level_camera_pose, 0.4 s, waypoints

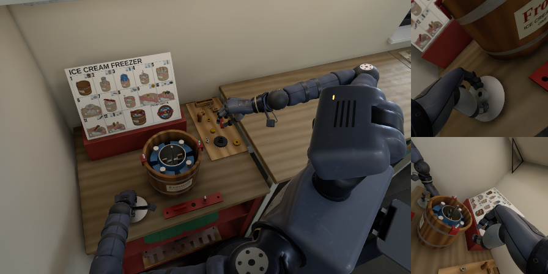R 113 760 679, -43 90 4, -90 -43 7, 6, tips 15 32 125, 15 62 126, 6 44 74, -10 40 66, -22 39 59. L -230 1038 446, 0 100 0, 18 0 -98, 39, tips 15 -19 124, 23 -74 125, 6 -73 125, -10 -41 66, -21 -39 60. Base. Camera 1063, 5 78 62, 100 -6 0
R528690420457590504410457507006t500500500i500500500m500500500r500500500l500500500 L442760362500600500518500402039t500500500i500500500m500500500r500500500l500500500 B500500500

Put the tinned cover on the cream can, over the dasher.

L443760361500600500518500402011t500488500i500511500m500512500l501500500
